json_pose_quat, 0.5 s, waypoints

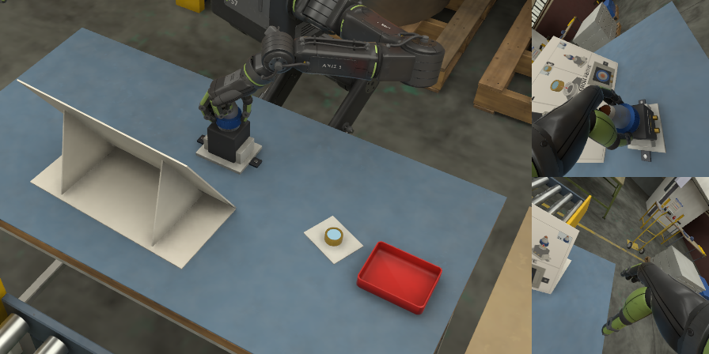R 581 -178 1192, 0 0 -100, 100 0 0, 96, tips 15 -12 123, 21 106 124, 4 106 125, -13 107 122, -28 104 102. L 392 244 976, 0 0 -100, -63 77 0, 51, tips 15 -13 124, 24 -80 125, 6 -78 125, -10 -42 56, -22 -41 51. Base. Camera 1202 1122 2069, -50 -46 -73, -70 71 2
{"right": {"position": [0.581, -0.178, 1.192], "rotation": [0.001, -0.708, -0.707, 0.001], "gripper": 0.096, "thumb": [0.015, -0.012, 0.123], "index": [0.021, 0.106, 0.124], "middle": [0.004, 0.106, 0.125], "ring": [-0.013, 0.107, 0.122], "little": [-0.028, 0.104, 0.102]}, "left": {"position": [0.392, 0.244, 0.976], "rotation": [0.000, -0.336, 0.942, 0.001], "gripper": 0.051, "thumb": [0.015, -0.013, 0.124], "index": [0.024, -0.080, 0.125], "middle": [0.006, -0.078, 0.125], "ring": [-0.010, -0.042, 0.056], "little": [-0.022, -0.041, 0.051]}, "base": [0.000, 0.000, 0.000]}

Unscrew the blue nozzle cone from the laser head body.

{"right": {"rotation": [0.000, -0.708, -0.707, 0.000]}, "left": {"position": [0.389, 0.245, 0.976], "rotation": [0.001, -0.719, 0.696, 0.001], "gripper": 0.036, "thumb": [0.018, -0.028, 0.122], "index": [0.023, -0.071, 0.124], "middle": [0.006, -0.072, 0.124], "ring": [-0.011, -0.042, 0.056], "little": [-0.021, -0.041, 0.051]}}
